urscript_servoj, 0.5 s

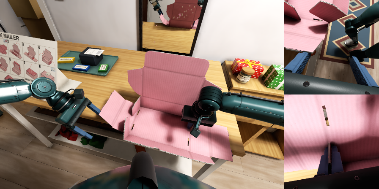R joints 64 52 -85 115 59 -80 79, 417 -206 816, 17 -3 -99, 24 97 2, 3. L joints 90 63 -113 108 121 -51 100, 387 181 871, -11 -60 -79, -96 27 -7, 85. Torso joints 380. Base. Head 0 45. Camera 109 1 1311, 71 0 -70, 0 -100 0
servoj([1.1089, 0.9027, -1.4774, 2.0096, 1.0345, -1.3997, 1.3838]) # right
rq_move(249) # right
servoj([1.5693, 1.0945, -1.9658, 1.8923, 2.1202, -0.8937, 1.7370]) # left
rq_move(58) # left
set_torso([0.380])
set_base([0.000, 0.000, 0.0000])
set_head([0.0023, 0.7834])

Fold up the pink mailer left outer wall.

servoj([1.0903, 0.8918, -1.4962, 1.9885, 1.0141, -1.3827, 1.3745]) # right
rq_move(254) # right
servoj([1.7591, 0.9926, -2.1090, 2.2876, 1.2474, -0.6439, 2.5780]) # left
rq_move(41) # left
set_base([0.000, 0.000, 0.0002])
set_head([0.0046, 0.7827])
